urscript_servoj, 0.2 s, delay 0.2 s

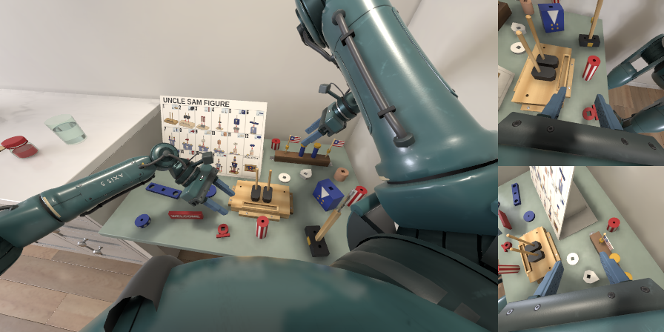R joints 123 3 123 102 87 77 -137, 445 -432 194, 43 36 -83, 65 -76 0, 68. L joints 72 15 -87 83 -63 67 -73, 372 -96 111, -46 -55 -69, -76 65 -1, 54. Torso joints 342. Base. Head -26 45. Camera 102 -35 532, 63 -31 -71, -44 -90 0
servoj([2.1392, 0.0526, 2.1518, 1.7849, 1.5123, 1.3429, -2.3966]) # right
rq_move(97) # right
servoj([1.2514, 0.2600, -1.5226, 1.4449, -1.1073, 1.1695, -1.2776]) # left
rq_move(130) # left
set_torso([0.342])
set_base([0.000, 0.000, 0.0000])
set_head([-0.4568, 0.7902])

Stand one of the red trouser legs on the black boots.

servoj([2.1397, 0.0514, 2.1515, 1.7859, 1.5126, 1.3423, -2.3964]) # right
servoj([1.2884, 0.1507, -1.5508, 1.5732, -1.1585, 1.1201, -1.1164]) # left
set_base([0.000, 0.000, 0.0003])
